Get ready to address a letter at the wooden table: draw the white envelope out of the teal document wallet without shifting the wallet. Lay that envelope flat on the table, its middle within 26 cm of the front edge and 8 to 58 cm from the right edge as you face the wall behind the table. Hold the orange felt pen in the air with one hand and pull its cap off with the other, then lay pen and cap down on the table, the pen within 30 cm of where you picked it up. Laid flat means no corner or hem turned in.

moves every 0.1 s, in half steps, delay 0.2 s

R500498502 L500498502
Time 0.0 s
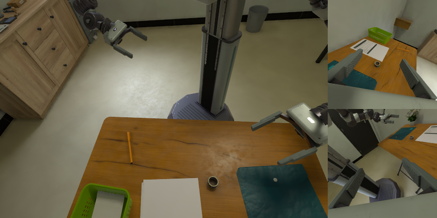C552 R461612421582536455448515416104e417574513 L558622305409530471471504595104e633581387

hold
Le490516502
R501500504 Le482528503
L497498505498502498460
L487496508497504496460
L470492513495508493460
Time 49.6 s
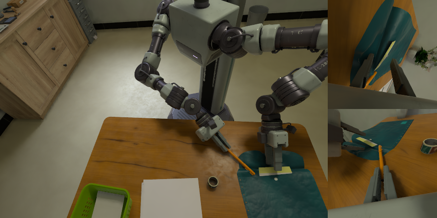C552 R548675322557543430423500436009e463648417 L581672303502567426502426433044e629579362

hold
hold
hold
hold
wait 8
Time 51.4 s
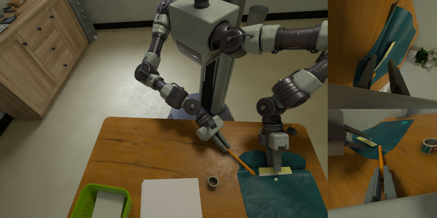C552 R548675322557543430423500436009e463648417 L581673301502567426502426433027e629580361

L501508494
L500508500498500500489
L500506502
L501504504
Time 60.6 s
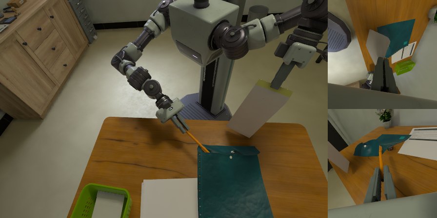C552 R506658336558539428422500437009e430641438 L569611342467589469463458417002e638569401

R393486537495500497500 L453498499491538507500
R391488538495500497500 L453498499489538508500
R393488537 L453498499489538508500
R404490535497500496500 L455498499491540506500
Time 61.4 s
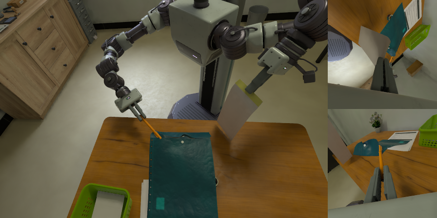C552 R465654350559533426422500438009e413637466 L551611341446582481432444453002e639578384

L456498501491538507500
L454500501491538507500
L456500503491538506500
L460498502491534506500
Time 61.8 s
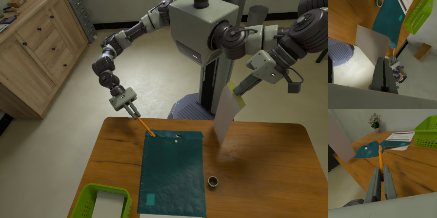C552 R458654352559533426422500438009e412636468 L541611341438578492425438477002e636581374

L468498503491526506500
L476498504495520505500
L486498504496512503500
L494498503
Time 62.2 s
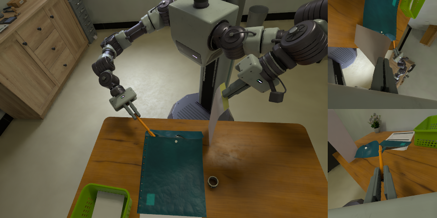C552 R458654352559533426422500438009e412636468 L532611340434575504425434502002e632582365

hold
hold
L500498502
hold
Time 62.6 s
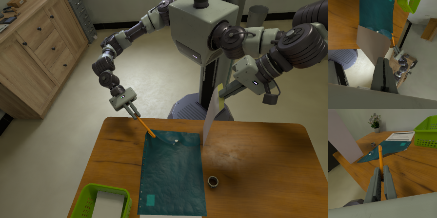C552 R458654352559533426422500438009e412636468 L530611341433574507426433507002e630582363

hold
hold
hold
hold
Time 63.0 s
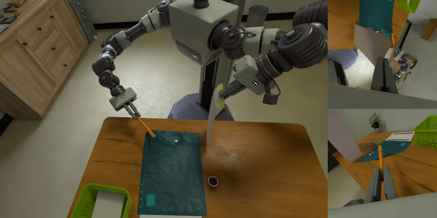C552 R458654352559533426422500438009e412636468 L530611340433574507426433507002e630582363

hold
hold
hold
hold
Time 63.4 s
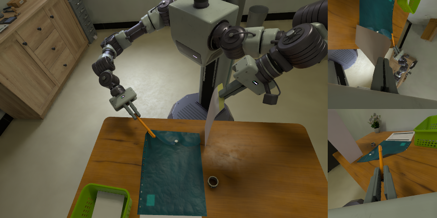C552 R458654352559533426422500438009e412636468 L530611340433574507426433507002e630582363

hold
hold
R490500504
R481504505502500502500
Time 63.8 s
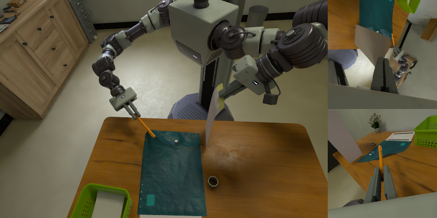C552 R458654352559533426422500438009e412636468 L530611340433574507426433507002e630582363

R467510507
R459514511505500503500
R453516511505500505500
R453514511505500505500 L499498504
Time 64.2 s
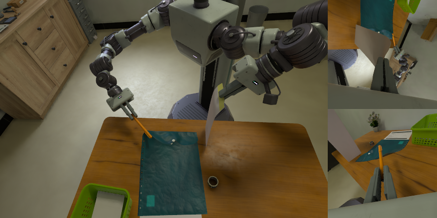C552 R454655353559534427422500438009e412635469 L530611340433574507426433507002e630582363

R453516511505500503500 L491498506
R453516511505500503500 L483498509
R453516510505500505500 L473498510
R453516510505502505500 L468498513
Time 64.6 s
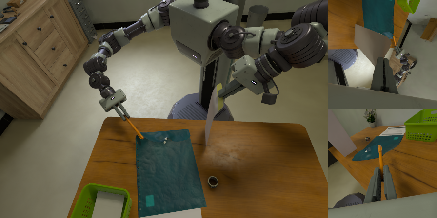C552 R444659355558539428422500437009e410632470 L529611341434574507426433507002e630582362

R453516511505502505500 L464498514
R455516511505500503500 L464496514
R463510508505500503500 L464496514
R475508506 L466498514
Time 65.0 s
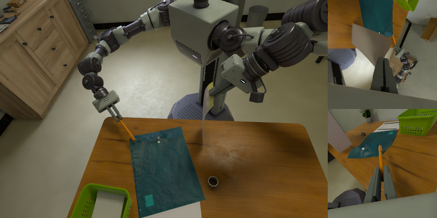C552 R434663357556543429421500438009e410629470 L522611343434575507426433507002e627581358

R487504506502500502500 L472498513
L478498512
L487498508
hold
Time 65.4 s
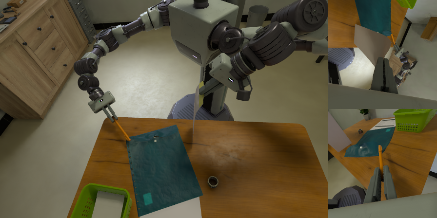C552 R429664358555545430422500438009e410626469 L515611345434575507426433507002e622577355

hold
L502498502500502500500
hold
R500498502
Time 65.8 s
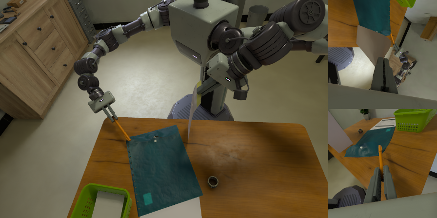C552 R429664358555546430422500438009e409626468 L514611345433574507426433507002e621576354

hold
L501498504
hold
hold
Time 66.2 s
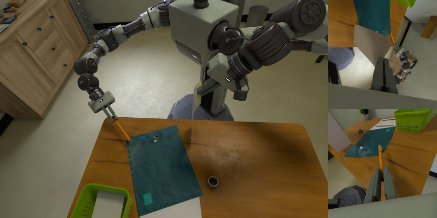C552 R429664358555545430422500438009e410626468 L514611345434574507426433507002e621576354

hold
hold
hold
L511504502
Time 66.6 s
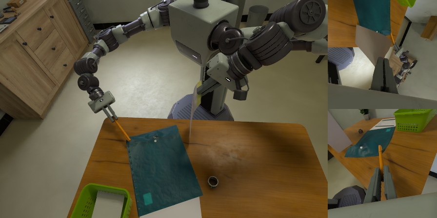C552 R429664358555545430422500438009e410626468 L514611345434574507426433507002e621576354

L522510500498500498500
L538520500499500496500
L553528500499500492500
L561534500499500492500
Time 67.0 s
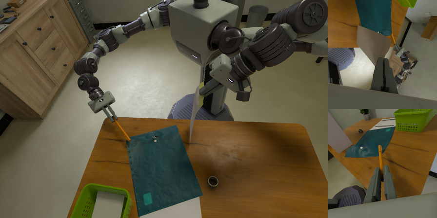C552 R429664358555545430422500438009e409626468 L517612345434575507426434508002e623578355

L563538500499500492500
L563544500499500494500
L563550500
L561554500
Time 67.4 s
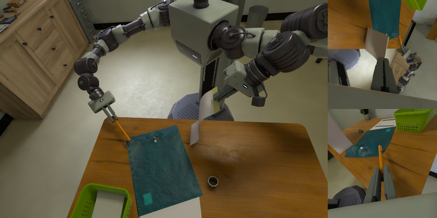C552 R429664358555545430422500438009e409626468 L527619344437577507423437508002e629585360

L557554501
L555556501
L553560500500500500500
L549560500500500502500
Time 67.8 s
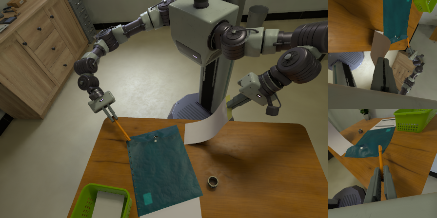C552 R429664358555545430422500438009e410626468 L540630344438578507422437508002e637590371

L547562501499500504500
L545562501499500506500
L542562499499500506500
L540560500501500506500
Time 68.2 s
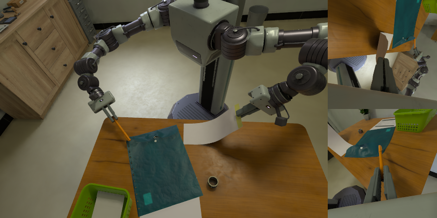C552 R429664358555545430422500438009e410626468 L551645344436576507424435508002e643594382

L536560500501498508500
L533556501501498508500
L529552502499500508500
L526550500499500506500
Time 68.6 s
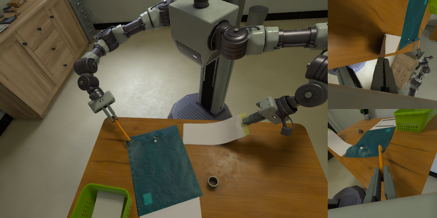C552 R429664358555545430422500438009e410626468 L559658343431572507428431507002e645599389

L524550500499500506500
L522546500501500506500
L518540501501500506500
L512532502501500506500e502526500
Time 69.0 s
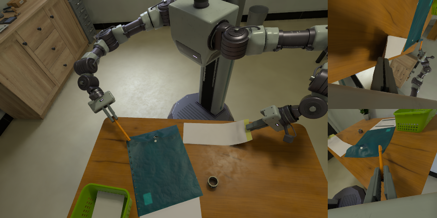C552 R429664358555545430422500438009e410626468 L564669343427568508432427507002e646603392

L510528500499500504500e502524500
L508524501499500504500e502514498
L507520503e501506496
L504510501
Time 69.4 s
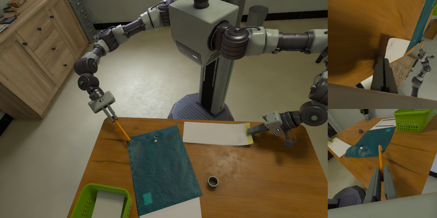C552 R429664358555545430422500438009e409626468 L567676342425565508435424507002e647608392

L502502502500500500500
hold
hold
L498492502500500500512
L496486503500500500520
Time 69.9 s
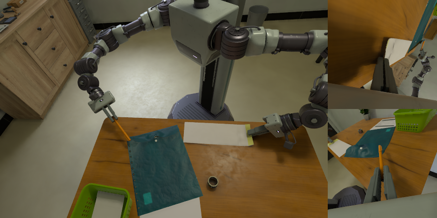C552 R429664358555545430422500438009e410626468 L568678343424564508436424507002e647608392

L498486502499500494500
L504490501498500488521
L510492500497500480500
L518494499498500474512
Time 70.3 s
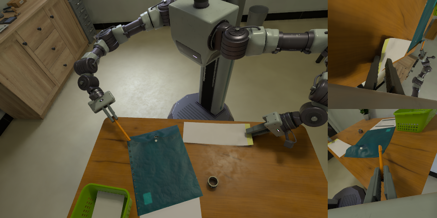C552 R429664358555545430422500438009e410626468 L567676343426566508434425507021e647607392

L522492500497500468500
L522490500497500466500
L512484500496498474500
L502478500497494484500
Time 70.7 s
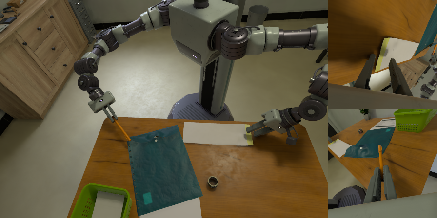C552 R429664357555545430422500438009e410626468 L571674342440580506421440508037e646600390

L496464501500490488500
L490450502502484486500
L475440498503478481500e488466474
L461436494505472481500e480470453
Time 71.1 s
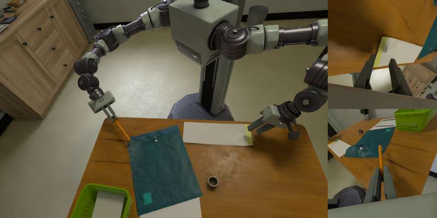C552 R429664358555545430422500438009e410626468 L571669342451587503413451504037e644594388

L442448491508468487500e471474432
L427460487511464492500
L415474485514464498500
L410484484514464502500
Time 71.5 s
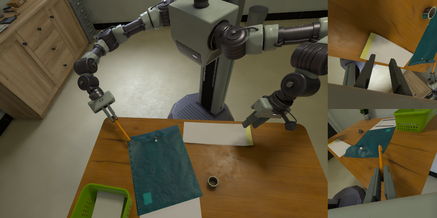C552 R429664358555545430422500438009e410626468 L562657340461592497409461483037e641587380

L409488486515464504500
L409488486513464504500e436520401
L417488487512466502500e433512411
L425488488512468502500e431512422
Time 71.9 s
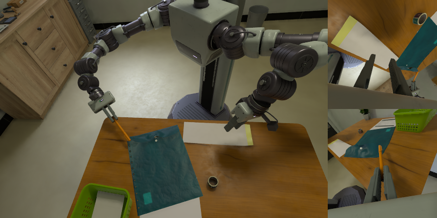C552 R429664357555546430422500438009e410626468 L544654336462592497417464457037e630587360

L433490488511474502500e434520431
L444492491507478503500e443516446
L454494493507480503500e457484470
L457492495506480501500
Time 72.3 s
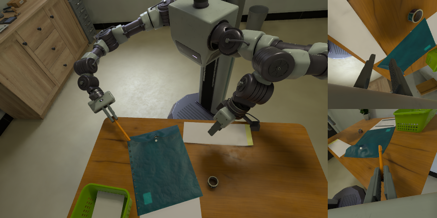C552 R429664358555545430422500438009e409626468 L530652333462592497427468439037e617590344

L448492494508476501500
L432494495510470498500
L426496494512466498500
L427500497514466496500
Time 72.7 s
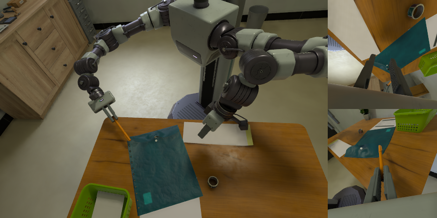C552 R429664358555545430422500438009e409626468 L518652331463593496440472425037e607581339

L431502501514466496500
L438504502513466494500
R502502502 L442506505513464494500
R500510502 L444508507513464492500
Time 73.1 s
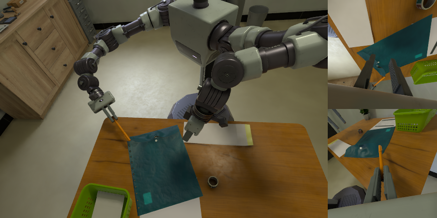C552 R429664357555545430422500438009e409626468 L503653330468595496460483410037e588564337

R500518500 L447510508513466490500
R500520500 L447512510515466490500
R500520500 L449512510515466490500e416504493
R500518500 L451512510513466490500e425522486
